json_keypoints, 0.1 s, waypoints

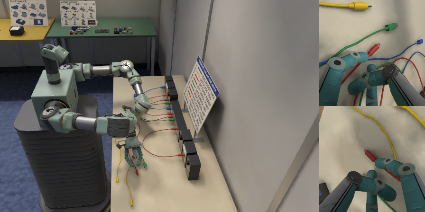R 434 -316 38, 12 -66 -75, -14 73 -67, 23, tips 0 28 103, 13 7 146, -13 8 147. L 440 111 39, -25 61 -75, -29 69 66, 24, tips 0 -28 103, 14 -8 147, -13 -8 147. Base. Camera 403 -1233 1127, 12 79 -60, 99 -13 4
{"right": {"points": [420.0, -237.3, 127.3, 437.2, -331.8, 52.2, 431.3, -300.1, 23.4], "thumb": [0.0, 28.4, 102.5], "index": [13.4, 7.4, 146.4], "middle": [-13.2, 7.5, 146.9]}, "left": {"points": [469.9, 37.7, 128.2, 433.3, 126.5, 53.0, 445.8, 96.4, 24.1], "thumb": [0.0, -28.1, 102.7], "index": [13.8, -7.9, 146.7], "middle": [-13.1, -8.0, 146.5]}, "base": [0.0, 0.0, 0.000]}

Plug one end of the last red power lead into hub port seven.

{"right": {"points": [422.2, -243.8, 113.4, 439.6, -339.0, 39.2, 433.8, -307.5, 10.1], "thumb": [0.0, 28.4, 102.1], "index": [14.1, 8.2, 145.8], "middle": [-13.0, 7.6, 147.0]}, "left": {"points": [466.7, 44.3, 115.5, 429.9, 133.7, 41.1, 442.5, 103.5, 11.6], "thumb": [0.0, -28.1, 102.6], "index": [14.4, -7.7, 146.2], "middle": [-13.7, -8.6, 145.9]}, "base": [0.0, 0.7, 0.000]}
